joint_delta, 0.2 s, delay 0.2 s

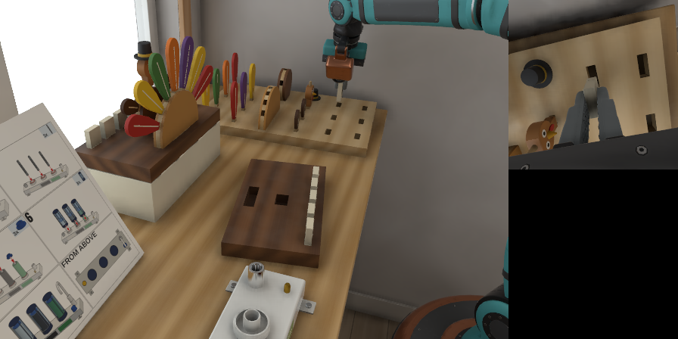R joints 37 2 98 -8 73 -127, 559 -411 95, 1 -18 -98, -100 -3 0, 11. Base. Camera 395 855 554, 27 -82 -51, -95 -33 3

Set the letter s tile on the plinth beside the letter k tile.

R421441543497527557489
